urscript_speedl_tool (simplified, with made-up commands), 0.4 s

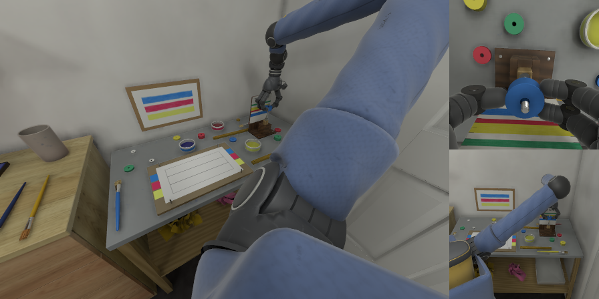R 251 340 831, -1 100 0, -87 -1 -49, 34, tips 0 -30 159, 15 26 160, -15 26 160. Base. Head -63 37. Camera 504, 0 61 79, 100 0 0

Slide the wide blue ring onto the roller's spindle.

speedl(in_tool([0.001, 0.001, 0.100, 0.00, 0.00, 0.00]), a=5)
rq_move(224)
set_thumb([0.000, 0.000, 0.000])
set_index([0.000, 0.000, 0.000])
set_middle([0.000, 0.000, 0.000])
set_base([0.000, 0.000, 0.000])
set_head([0.00, 0.00])
